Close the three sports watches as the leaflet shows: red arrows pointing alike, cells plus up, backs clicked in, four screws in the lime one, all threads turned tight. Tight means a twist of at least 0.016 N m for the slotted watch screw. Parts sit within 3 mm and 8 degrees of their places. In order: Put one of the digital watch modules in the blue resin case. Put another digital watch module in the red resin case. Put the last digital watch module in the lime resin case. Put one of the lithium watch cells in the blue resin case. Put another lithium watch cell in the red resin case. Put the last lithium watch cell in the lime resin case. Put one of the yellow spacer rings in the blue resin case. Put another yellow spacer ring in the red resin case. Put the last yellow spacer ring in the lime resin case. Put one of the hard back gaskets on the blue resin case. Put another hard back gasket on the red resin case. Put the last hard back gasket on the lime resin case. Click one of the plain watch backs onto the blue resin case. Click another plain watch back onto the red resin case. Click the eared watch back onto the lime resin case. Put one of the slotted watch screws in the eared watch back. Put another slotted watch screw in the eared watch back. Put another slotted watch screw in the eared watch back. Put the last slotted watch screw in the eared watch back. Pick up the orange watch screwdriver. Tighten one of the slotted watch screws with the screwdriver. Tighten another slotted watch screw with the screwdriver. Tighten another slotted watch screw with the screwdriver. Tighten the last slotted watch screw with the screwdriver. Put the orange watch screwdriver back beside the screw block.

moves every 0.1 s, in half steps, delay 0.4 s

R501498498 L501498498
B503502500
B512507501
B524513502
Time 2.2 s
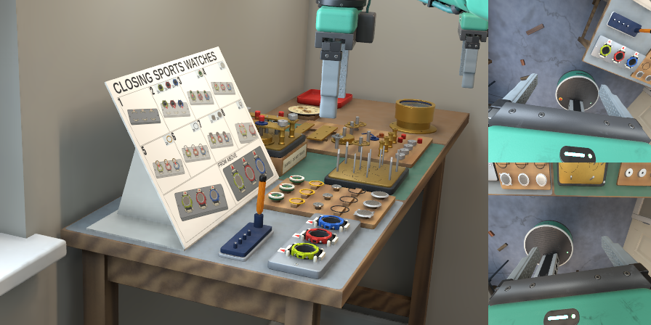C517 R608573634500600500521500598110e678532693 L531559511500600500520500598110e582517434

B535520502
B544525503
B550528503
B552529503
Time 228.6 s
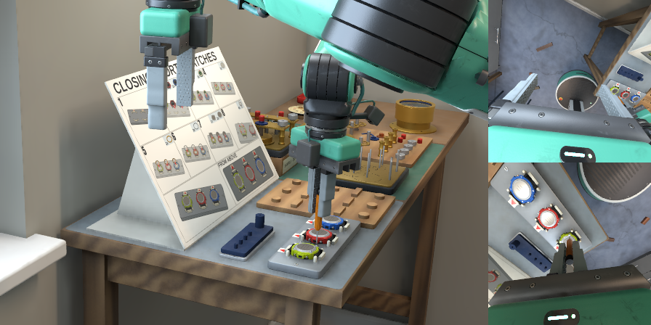C517 R533612553500600500575501434012e559545640 L479559490500600500518500598110e532517414

R502498501500394500500
R502498501500394500500
R501498498500394500500
R501498498500394500500e498500499
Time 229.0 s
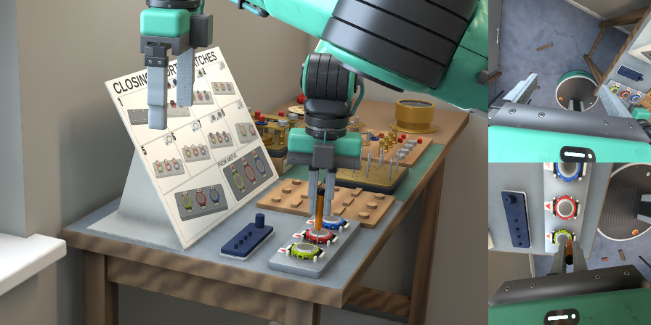C517 R533612553500600500600500507012e559545640 L479559490500600500518500598110e532517414

R501500498500394500500
R503498499502392501500
R503498499502392501500
R503498499500394500500e498500496
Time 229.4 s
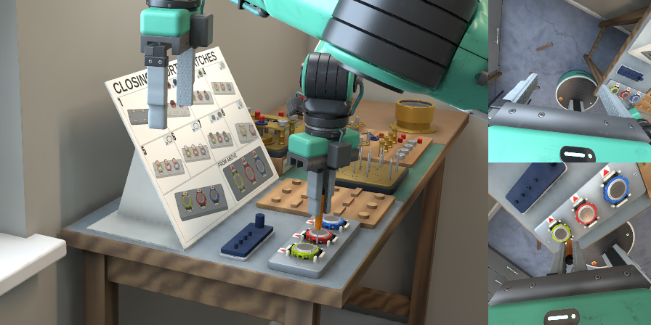C517 R533612553500600500565500576012e559546640 L479559490500600500518500598110e532517414

R502500501500394500500
R500498500500402500500
R503498499500438500500
R503498499
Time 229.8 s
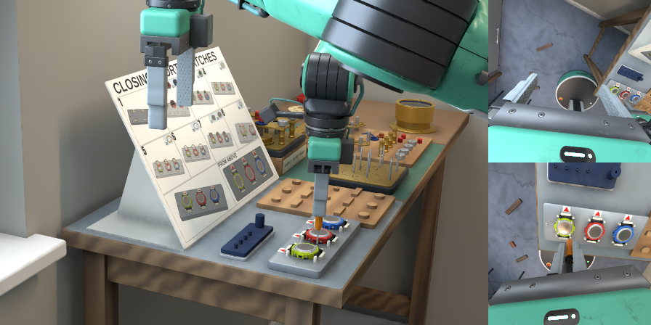C517 R533612552500600500490500599012e559546640 L479559490500600500518500598110e532517414

R502498501500496500500
hold
hold
R503502499
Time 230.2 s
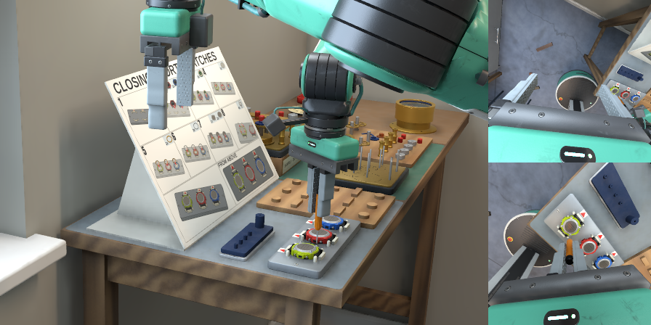C517 R533612552500600500438500578012e559547640 L479559490500600500518500598110e532517414

R503506499
R501504503
R498500506
R501502503
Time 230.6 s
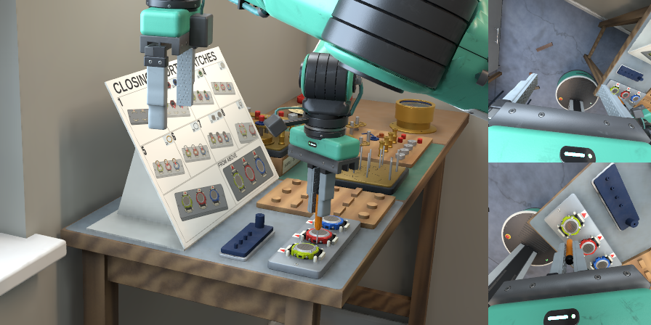C517 R533612552500600500437500578012e559547640 L479559490500600500518500598110e532517414

R503502499
R504502498
hold
hold
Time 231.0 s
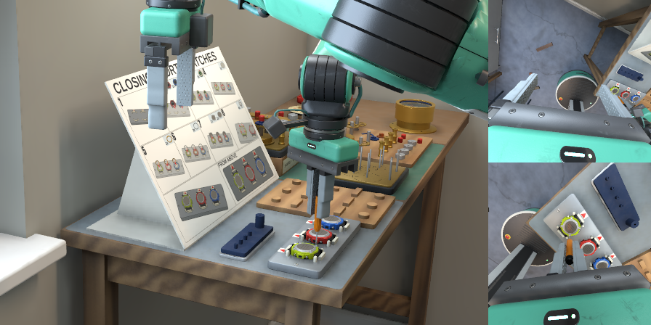C517 R533613553501600500437500578012e559548641 L480559490500600500518500598110e532517414

R503502499499542502500
R502502501499584502500e499498497
R502502501498600499500
R502502501498598499500
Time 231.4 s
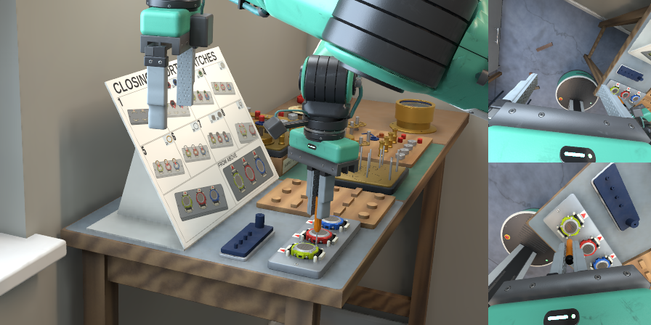C517 R533613553500600501438499578012e559547640 L479559490500600500518500598110e532517414

R502502501500576500500
R503502499500550500500
R503502499500538500500
R503502499500534500500
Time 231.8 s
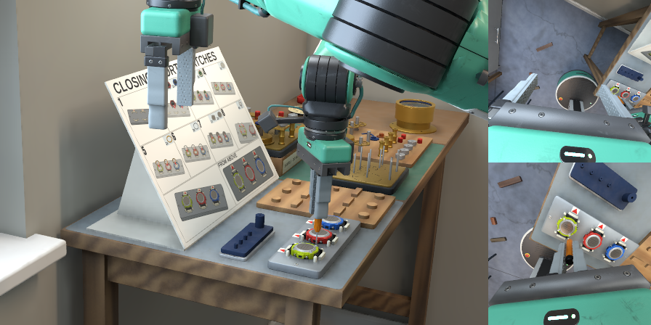C517 R533613553500600500490500600012e559547640 L480559490500600500518500598110e532517414

R503502499499534502500
R503502499499540502500e500500500
R502502501500564500500
R502502501498582499500
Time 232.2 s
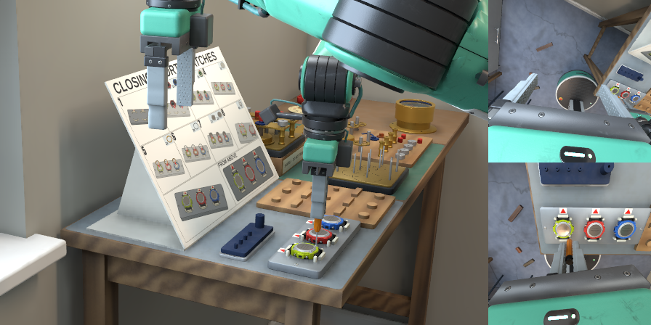C517 R533613553500600501528499596012e559547640 L480559490500600500518500598110e532517414

R504502501500572500500e500500500
R504502501500550500500
R503502499500538500500
R503502499500534500500
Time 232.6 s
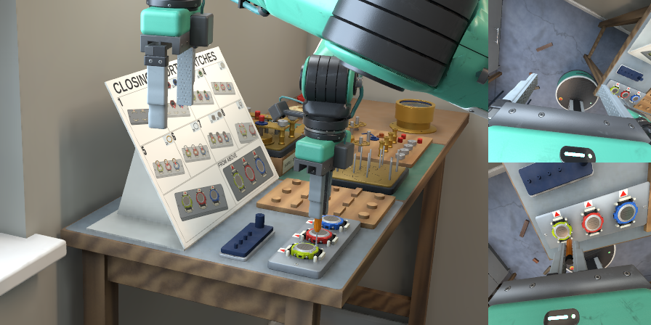C517 R533613553500600500568500573012e559547641 L480559490500600500518500598110e532517414

R503502499500534500500
R503502499500540500500
R503502499500564500500
R504502501499588502500e502498504
